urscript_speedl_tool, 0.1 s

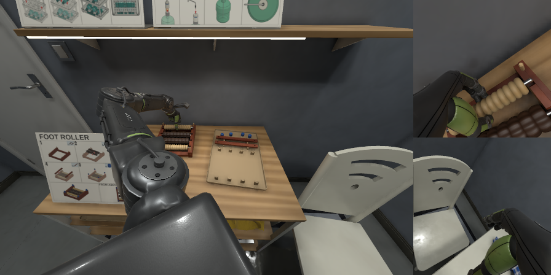R 472 219 -48, 0 100 0, 88 0 47, 96, tips 15 -12 123, 21 106 124, 4 106 125, -13 107 122, -28 104 102. L -185 542 701, 2 98 -17, -1 -17 -98, 25, tips 15 -27 124, 24 -67 125, 7 -67 125, -10 -43 56, -22 -42 51. Base. Head 62 42. Camera 601, 0 67 74, 100 0 0

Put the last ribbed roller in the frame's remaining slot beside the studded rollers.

speedl(in_tool([0.000, 0.000, 0.000, 0.00, 0.00, 0.00]), a=5) # right
rq_move(0) # right
set_thumb([0.000, 0.000, 0.000]) # right
set_index([0.000, 0.000, 0.000]) # right
set_middle([0.000, 0.000, 0.000]) # right
set_ring([0.000, 0.000, 0.000]) # right
set_little([0.000, 0.000, 0.000]) # right
speedl(in_tool([0.001, -0.009, 0.038, 0.00, 0.00, 0.00]), a=5) # left
rq_move(227) # left
set_thumb([0.000, 0.000, 0.000]) # left
set_index([0.000, 0.000, 0.000]) # left
set_middle([0.000, 0.000, 0.000]) # left
set_ring([0.000, 0.000, 0.000]) # left
set_little([0.000, 0.000, 0.000]) # left
set_base([0.000, 0.000, 0.00])
set_head([0.00, 0.00])
